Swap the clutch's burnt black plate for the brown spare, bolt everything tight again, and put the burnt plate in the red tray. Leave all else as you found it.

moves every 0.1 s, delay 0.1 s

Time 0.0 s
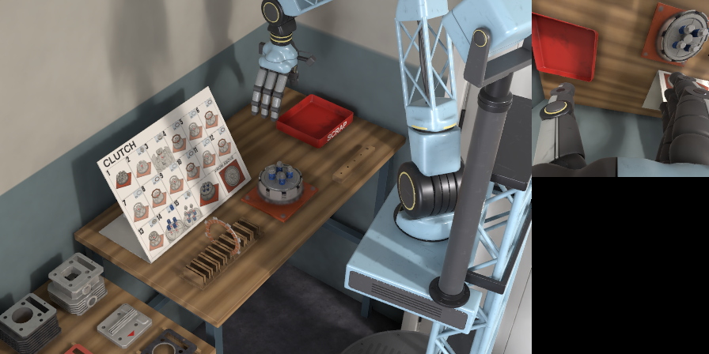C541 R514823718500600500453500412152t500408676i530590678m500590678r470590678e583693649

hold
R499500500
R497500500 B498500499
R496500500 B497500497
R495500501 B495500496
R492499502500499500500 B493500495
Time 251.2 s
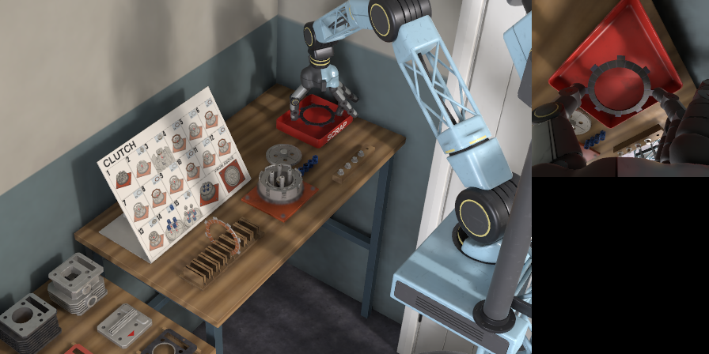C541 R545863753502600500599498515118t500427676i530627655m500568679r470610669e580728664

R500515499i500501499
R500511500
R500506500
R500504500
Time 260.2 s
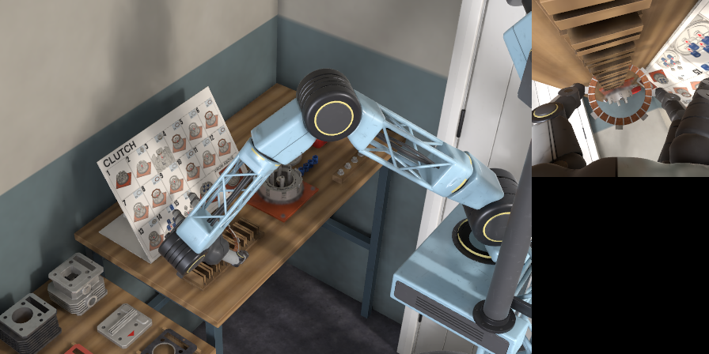C541 R475858611526559576426462555120t500427676i530625657m500570678r470621660e533732576

Rt500506501i500491508m500492501r500494505
R501501500501500501500i500491507r500494504
R501500500i500493505r500497502
R500499500i500495503
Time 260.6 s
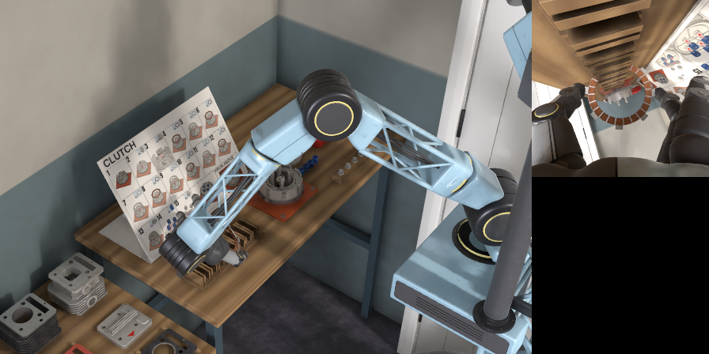C541 R475859611526559577426461555117t500428676i530614666m500569679r470613667e533732576

R500497500r500494504
R500495500
R500491500
R500489500
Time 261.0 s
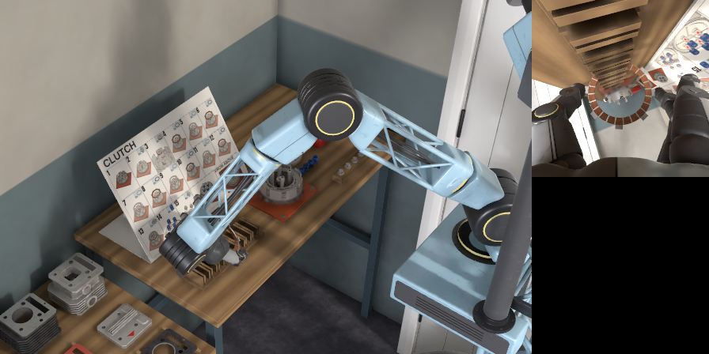C541 R475857611526559577426461555117t500428676i530606672m500569679r470608670e534732576

R501488501i500505496r500497501
R501486500
R501485501
R501485502499499500500r500495502
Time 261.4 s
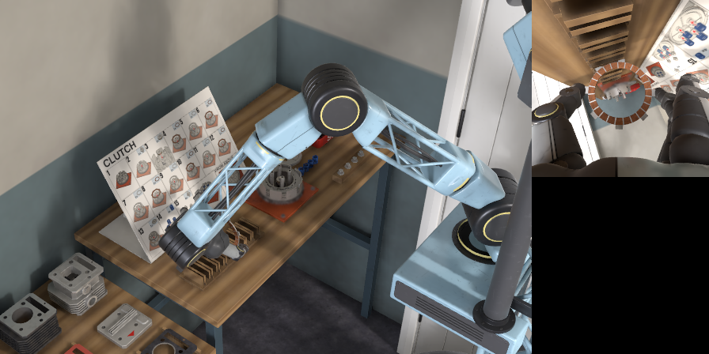C541 R475852611526559577426460555117t500428676i530605672m500569679r470604672e536729576

R503485505497496500500
R506484508495492502500
R511482514492487503500
R514483519488483503500
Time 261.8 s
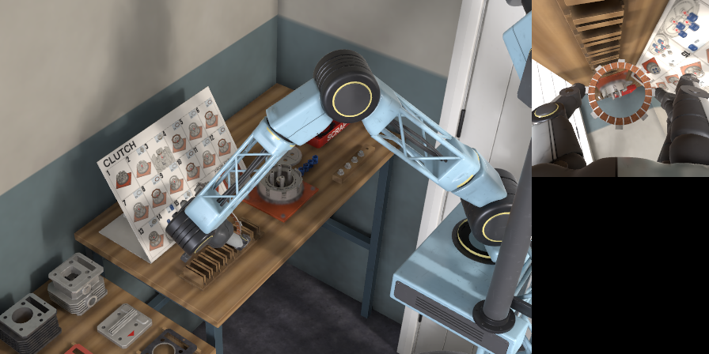C541 R477846613519563576423462551117t500428676i530605672m500569679r470600673e542722578

R516484523486481503500
R518486526484479503500
R519489527483478503500
R520491528483478501500e556467523
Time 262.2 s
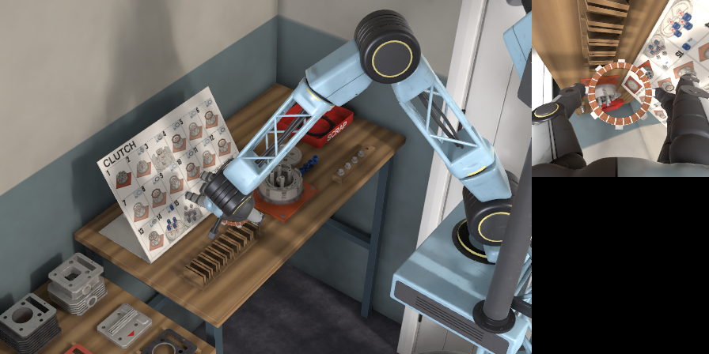C541 R482841621499575566413467537117t500428676i530605672m500569679r470600673e561705588

R518494527483480500500e549474515
R516496524485482500500e539481511
R513497521487485500500e529487511
R511499519489488499500e521492513
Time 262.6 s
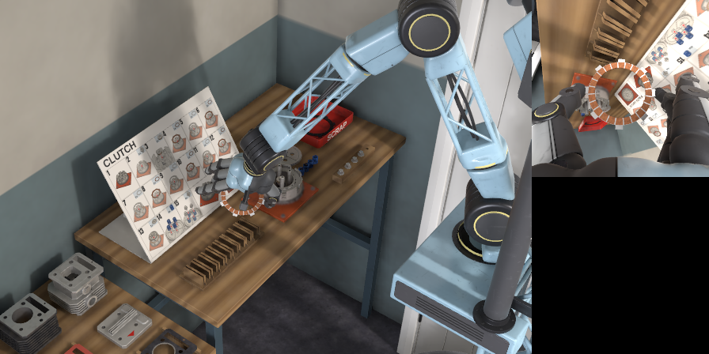C541 R490839632481588543405472515117t500428676i530605672m500569679r470600673e581694594

R509499517490489498500e517495515
R510500517490489498500e515497518
R510499518491488498500e514497520
R510499517491488498500e512499523
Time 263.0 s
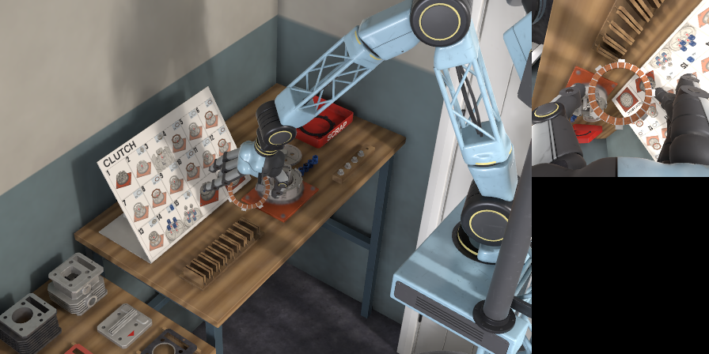C541 R494839639477594527403476503117t500428676i530605672m500569679r470600673e588692600

R509500517491489497500e510501524
R510500517490489497500e508502524
R510500518490488496500e506503525
R511499519489487496500e504505527
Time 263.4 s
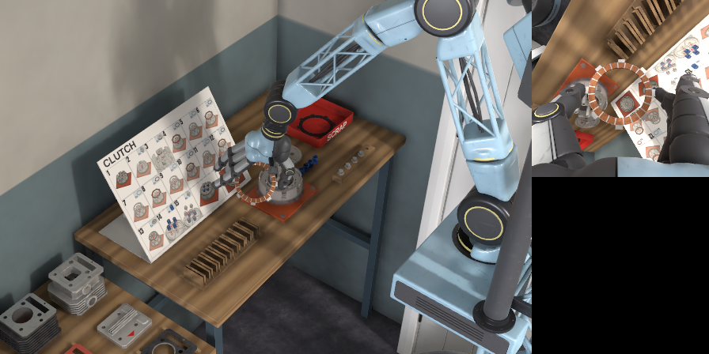C541 R498839645478597511403479490117t500428676i530605672m500569679r470600673e593692609

R512500520489486495500e500507527
R512501522488485494500e496510528
R513503525486481492500e491517538
R514505528483478489500
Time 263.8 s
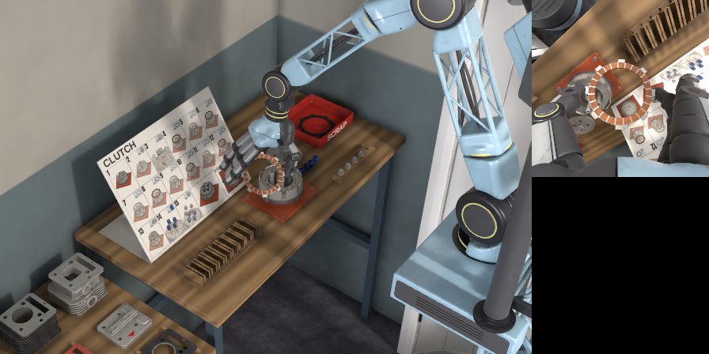C541 R503839653485598492405483474117t500428676i530605672m500569679r470600673e593694619

R514507529482477487500
R513509526483477485500
R511512522485477484500
R509514519486478483500
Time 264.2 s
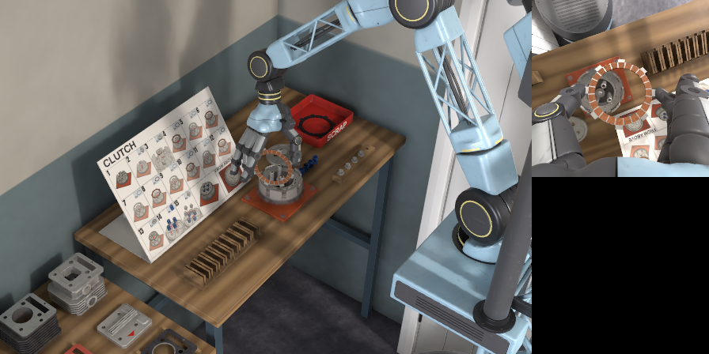C541 R509841663509594467416489448117t500428676i530605672m500569679r470600673e586705639

R508515517488480483500
R507514515491482484500
R506511511493485486500
R504509508495488488500
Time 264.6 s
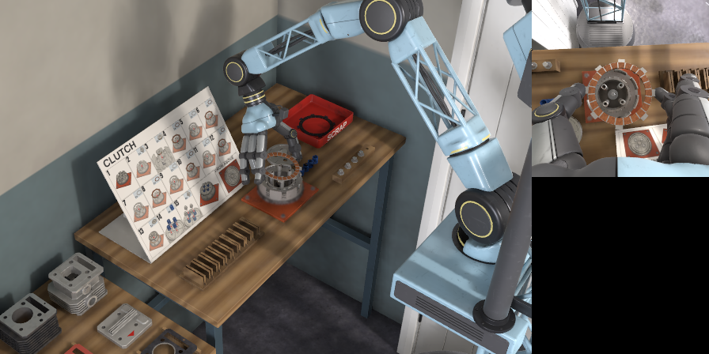C541 R513846669537583459431495428117t500428676i530605672m500569679r470600673e573722653

R503506506497492491500
R502504504499495495500
hold
R501501500500499499500
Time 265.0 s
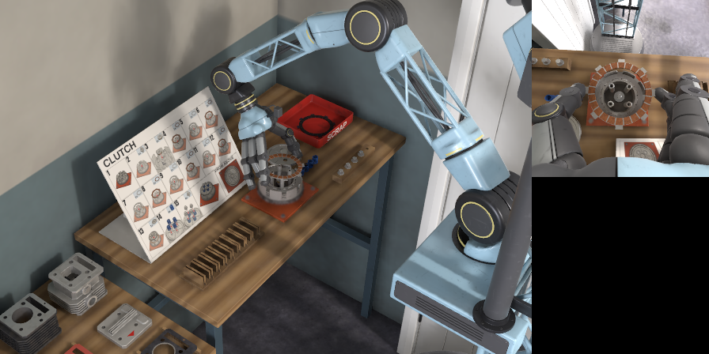C541 R514848671550577460438499421117t500428676i530605672m500569679r470600673e566731656

R500500500
hold
hold
R500502500
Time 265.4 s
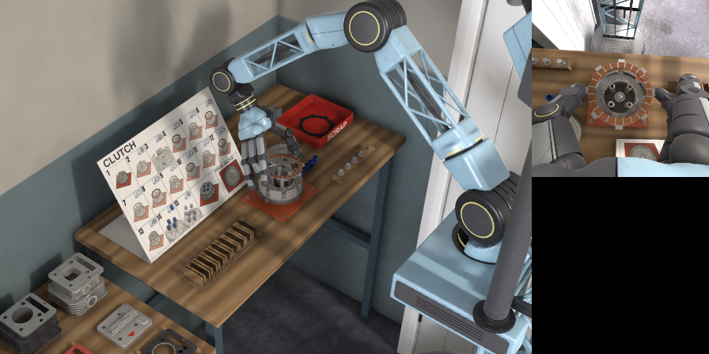C541 R514848671550576460439499421117t500428676i530605672m500569679r470600673e565731656

R499504500
R498508500500500499500
R498513501
R498516501500500499500
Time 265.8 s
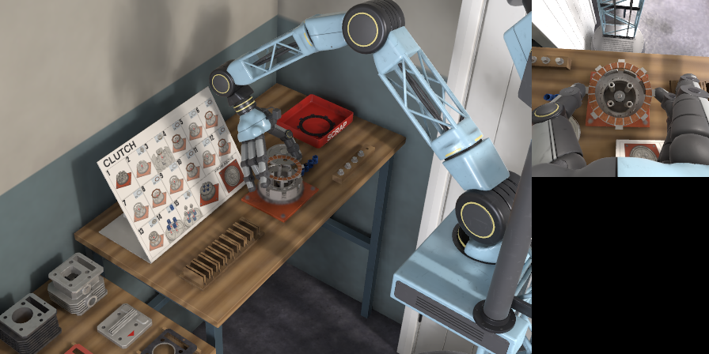C541 R514851671551576460439499421117t500428676i530605672m500569679r470600673e565732656

R498515500
R499512500
R499510500
R500508500
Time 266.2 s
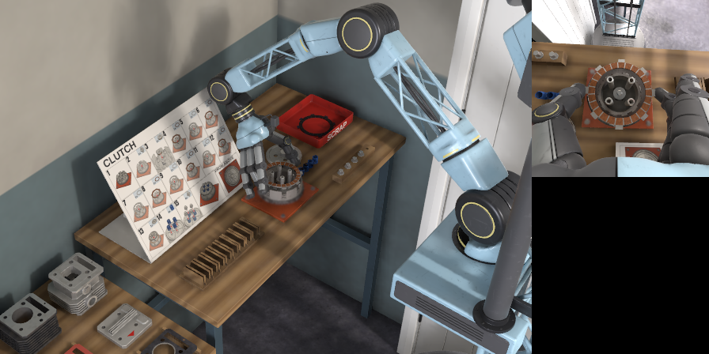C541 R513856672551576460439500421117t500428676i530605672m500569679r470600673e562736658

R500507500
R500505500
R500505500
R500504500
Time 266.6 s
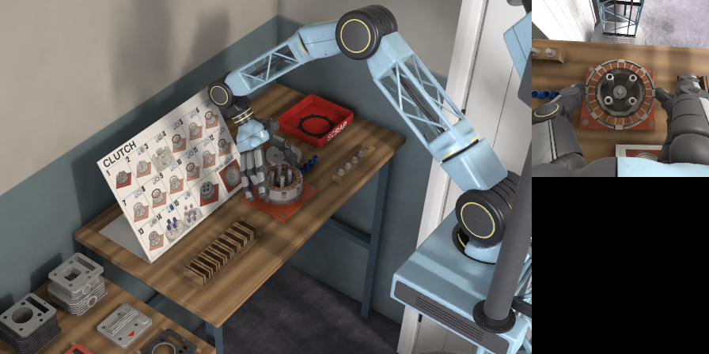C541 R513859672551576460439500421117t500428676i530605672m500569679r470600673e561738659

R500504500
R500503500
R500503500
hold
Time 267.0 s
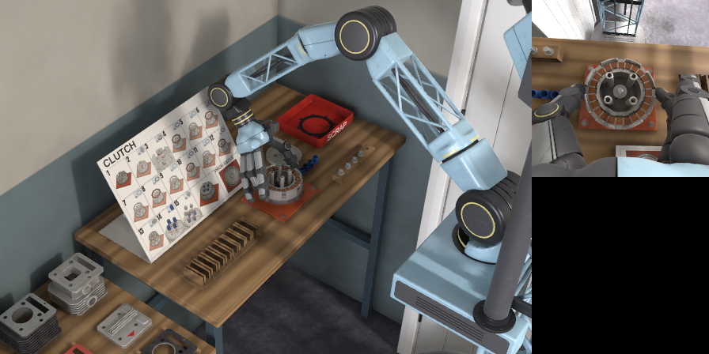C541 R513861672551576460439500421118t500428676i530605672m500569679r470600673e561739659

hold
Ri500506496
Rt500502500i500503498m500497500
Rt500499500i500501500m500500501
R500501500i500499500m500501500
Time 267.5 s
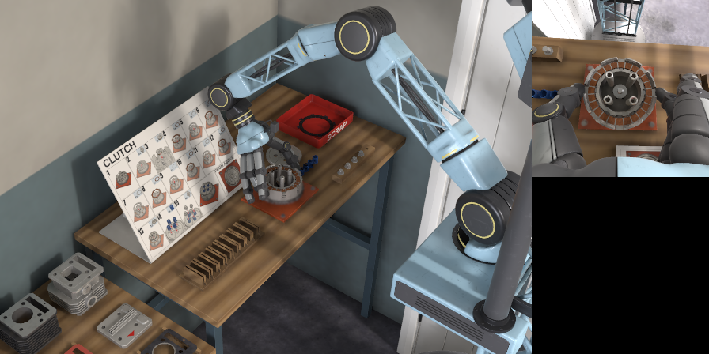C541 R513861672551576460439500421118t500428676i530605672m500570678r470600673e561739659

hold
R500499500t500499500i500499501m500501500
R500497500t500498500i500504498m500502500r500503498
R500493499t500494500i500505497m500505500r500506497
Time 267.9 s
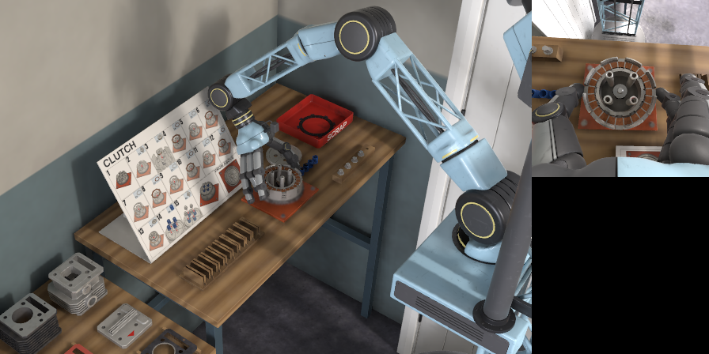C541 R513861672551576460439500421121t500426676i530605672m500571679r470600673e561739659

R500489500i500511492m500505500r500515491
R501484500i500512491r500517490
R501480500i500510493r500516489
R500478500r500511492
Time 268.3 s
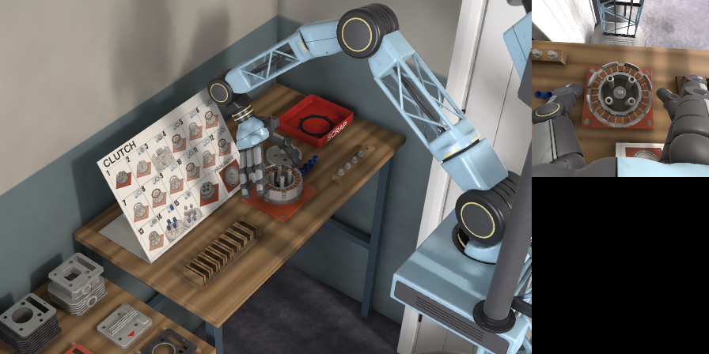C541 R513856672551576460439500421132t500421676i530613666m500576679r470616664e562737658

R500478500500500499500i500505495r500506495
R500483500i500507494m500501499r500504497
R500489500i500507494
Rr500501499
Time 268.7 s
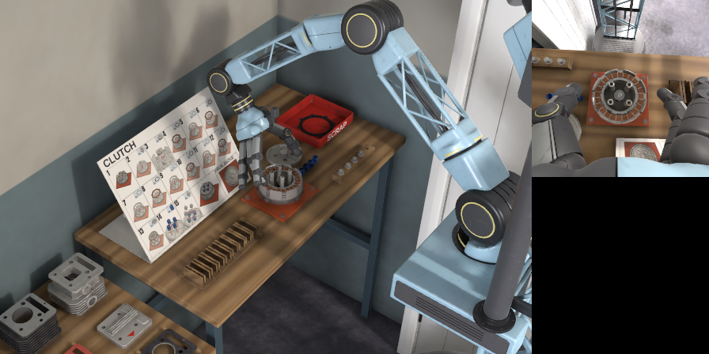C541 R513848672552576460439500421132t500421676i530621660m500576678r470624658e564733656

R500498500
hold
hold
R501499501501502501500t500503499m500496500
R502497503501504502500t500507499m500492500
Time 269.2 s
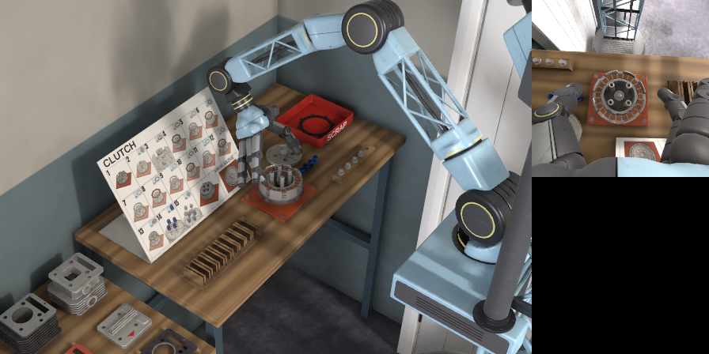C541 R513847672552576460439500421133t500421676i530625657m500577678r470625657e564732656

R503495506502508503500t500510499m500489500
R505494509503512504500t500510500m500489500
R507495514505516505500t500508500m500489500
R509495517506518506500t500506500m500489500
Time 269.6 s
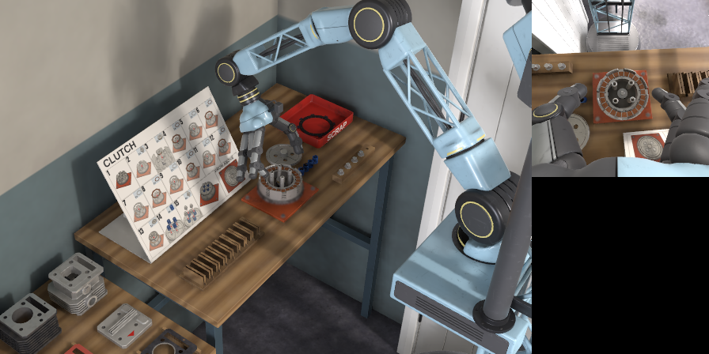C541 R514846674545578457431500428114t500429675i530625657m500567678r470625657e568729656

R509498519506518506500t500506500m500488500
R509499520507518506500t500507500m500488500
R509499521507519505500t500508500m500488498
R509498520507519505500t500509500m500488492
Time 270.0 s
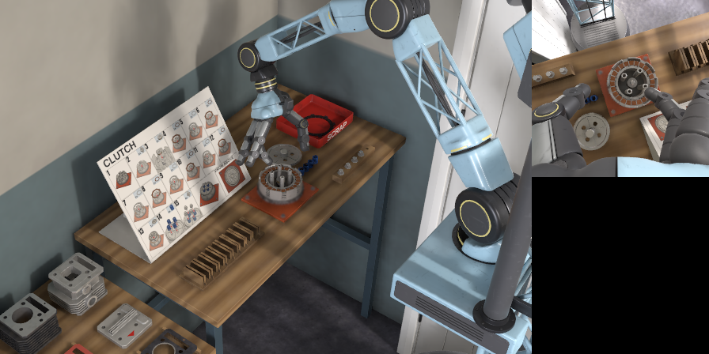C541 R517845682525586456413500450091t500437676i530625657m500552678r470625657e577722656

R509499520507519504500t500509500m500488487
R508500521508518504500t500509500m500489485
R506500521509518503500t500509499m500490489
R505500521509519502500t500510495m500490495
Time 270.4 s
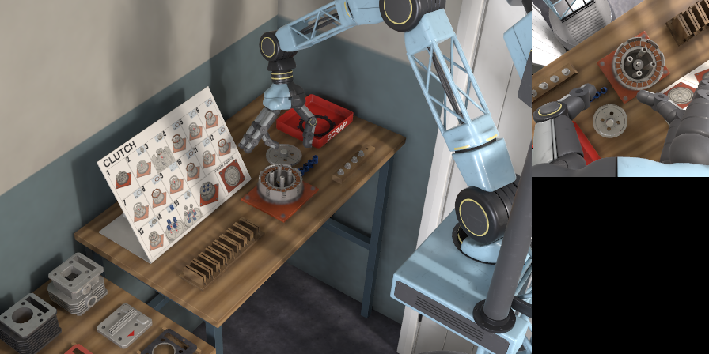C541 R520845691509591460403499475066t500446676i530625657m500536663r470625657e585717655

R504501519509519502500t500511490m500491498
R503502517509518502500t500511485m500494499
R502504515509518501500t500511486m500496500
R501506514508518500500t500510491m500498500
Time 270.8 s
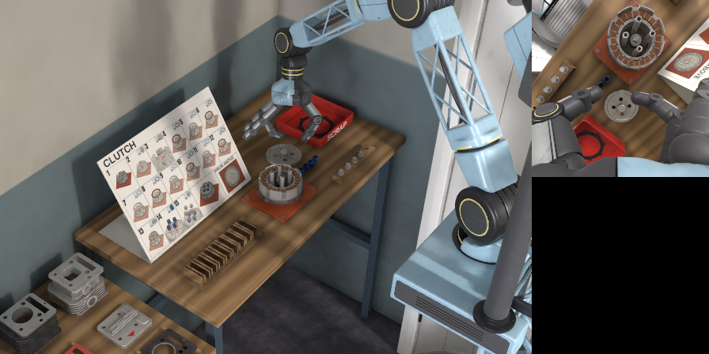C541 R522846699498596471400498501043t500460665i530625657m500527660r470625657e589712652

R500507513508519499500t500508496
R499508513509519499500t500506499
R498509514509518499500t500505500
R498510515509518498500t500501500i500499501m500493497r500498501
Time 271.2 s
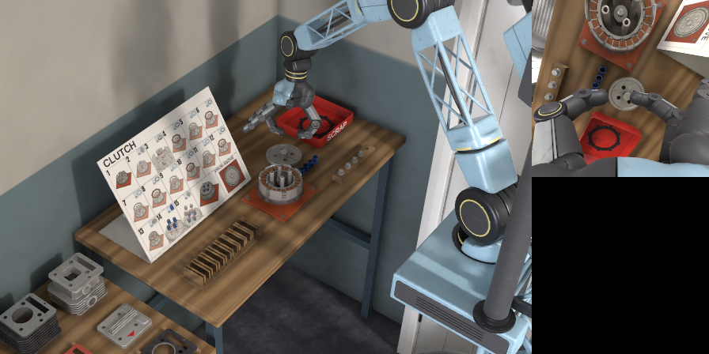C541 R522849704493598484404498528032t500470657i530625657m500525660r470625657e588710648

R497513516509518497500t500503501i500500499m500499500r500500499
R495516515508518497500m500501500r500501499
R494520515507516497500
R494522514506514497500t500501500i500505496m500502501
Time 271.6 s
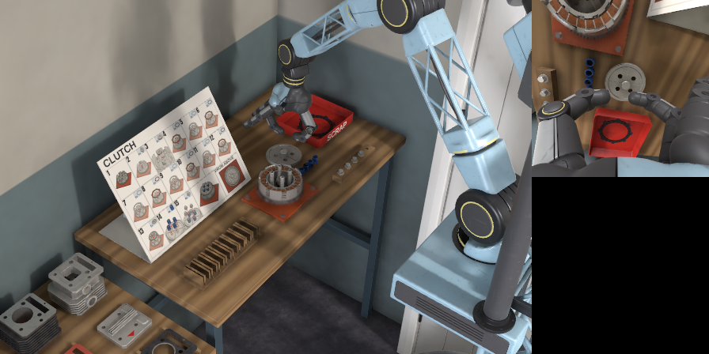C541 R520853710494600495412497548028t500472658i530622659m500523659r470624657e582711645

R495521510505509497500i500505496
R495518507503505499500
R497512504
R500506502501501500500
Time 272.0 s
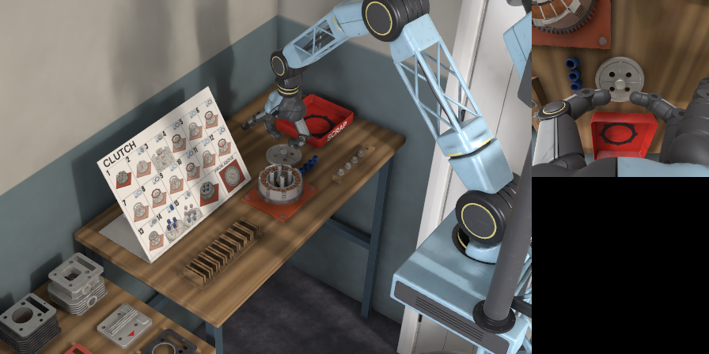C541 R518863715497600502421497561029t500473658i530624657m500525660r470625656e574716646

hold
R500500499
hold
hold
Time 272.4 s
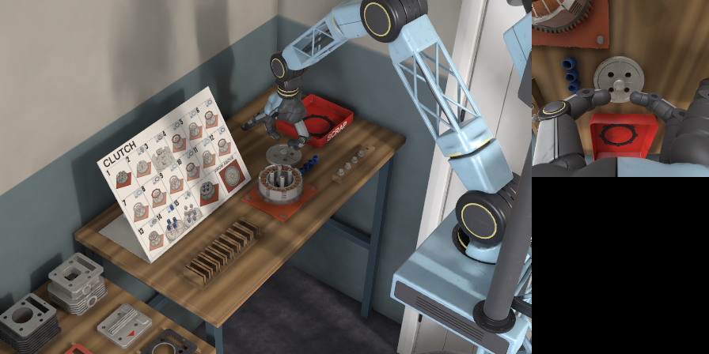C541 R518863716497600502421496561029t500473658i530625657m500525660r470625656e573717646

hold
R500503500
R500507500
R500512501500499500500
R500515501
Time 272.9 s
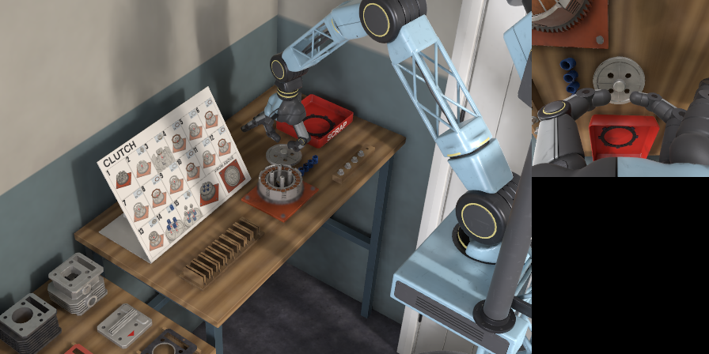C541 R518865715497600502421497561029t500473658i530625657m500525660r470625656e573718646

R500516501
R500516500
R500514500
R500512500
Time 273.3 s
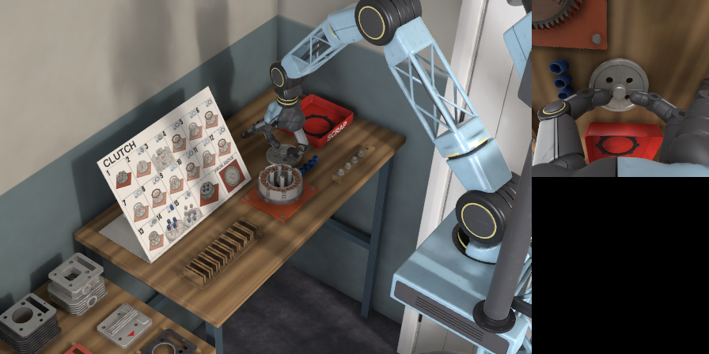C541 R518872716497600502420497560029t500473658i530625657m500525660r470625656e571721649

R500509500
R500506500
hold
hold
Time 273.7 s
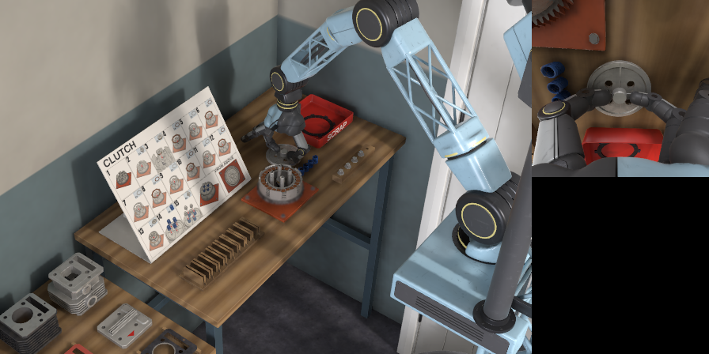C541 R518875716497600502420497560028t500473657i530625657m500525660r470625656e570723650

Rt500503501m500496500
Rt500504501m500495500
Rm500495500
Rt500500501m500495500
Rt500501499i500499501m500495498r500499501
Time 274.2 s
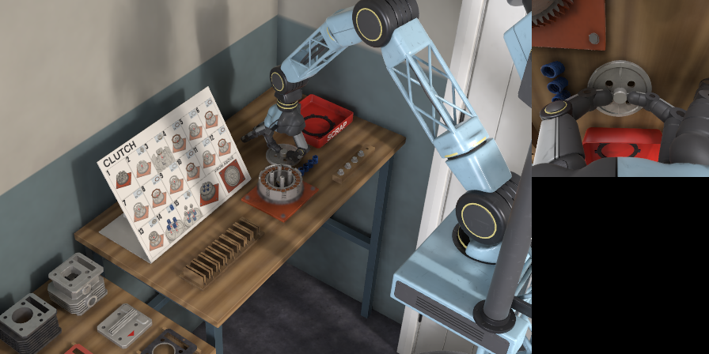C541 R518875716497600502420497560022t500476658i530625657m500521660r470625656e570723650

Rt500507496i500496503m500484492r500494505
Rt500514492i500493506m500476485r500493506
Rt500516491i500493506m500474483r500493506
R500499500t500517492i500492506m500474484r500492506
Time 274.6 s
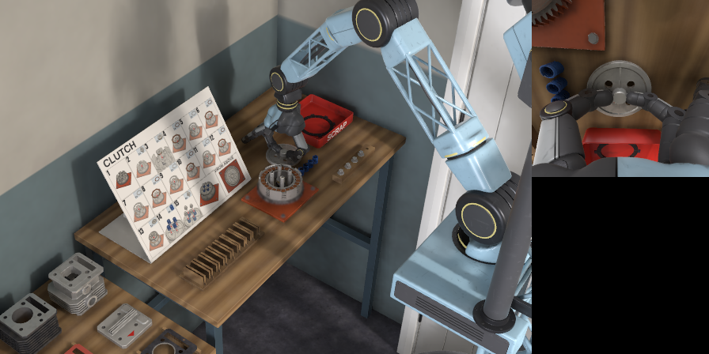C541 R518875716497600502420497560018t500477656i530621660m500518659r470621660e570723650

R500497500i500492506r500492506
R500493500i500492506r500492506
R500488500i500492505m500473484r500492505
R500483500i500492505r500492505
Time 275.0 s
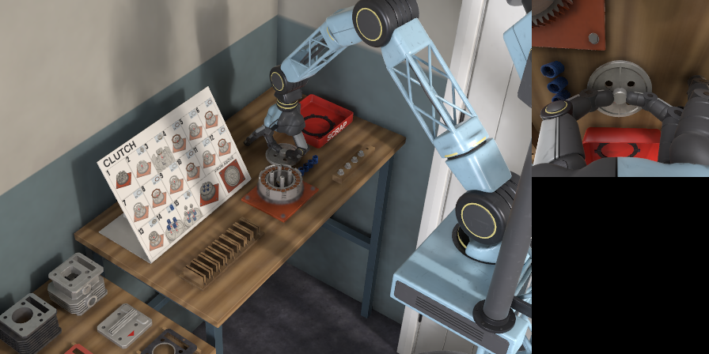C541 R518874716497600502420496560017t500478656i530613667m500518659r470612667e570722650

R500480500i500492505r500492505
R500478499500501500500i500492505r500492505
R500478498500503500500
R500479494499508500500
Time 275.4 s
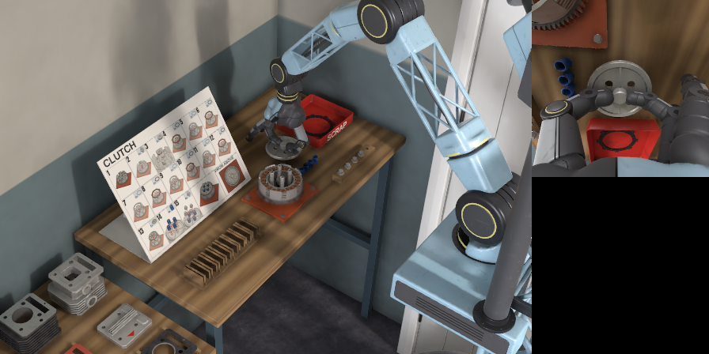C541 R518867716497600502421496561017t500478657i530603673m500518659r470603673e572719647

R499478490499515500500
R499479485500523500500
R498478481500528499500
R499479478500531499500
